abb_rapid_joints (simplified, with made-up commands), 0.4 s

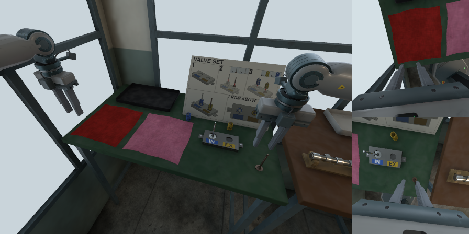R joints 100 78 -89 136 -81 96 -92, 398 -388 120, 1 0 -100, -51 -86 -1, 36. L joints 102 36 -97 77 100 -92 8, 710 272 143, 0 0 -100, -53 -85 0, 44. Torso joints 619. Base. Head -13 41. Camera 137 -20 533, 74 -17 -65, -23 -97 0
T_ROB_R: MoveAbsJ [100.5,78.4,-88.6,135.5,-80.7,96.2,-92.0], v10, fine, tool0;
T_ROB_R: g_MoveTo 36.1;
T_ROB_L: MoveAbsJ [102.2,36.2,-97.5,77.0,99.5,-91.6,8.5], v10, fine, tool0;
T_ROB_L: g_MoveTo 44.1;
Set_torso [618.8];
Set_base [0.0,0.0,0.0];
Set_head [-13.1,40.6];

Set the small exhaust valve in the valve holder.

T_ROB_R: MoveAbsJ [100.4,82.4,-87.9,137.8,-80.1,97.1,-93.7], v80, fine, tool0;
T_ROB_L: MoveAbsJ [102.1,36.1,-97.5,76.8,99.5,-91.6,8.4], v10, fine, tool0;
Set_base [0.2,0.0,0.0];
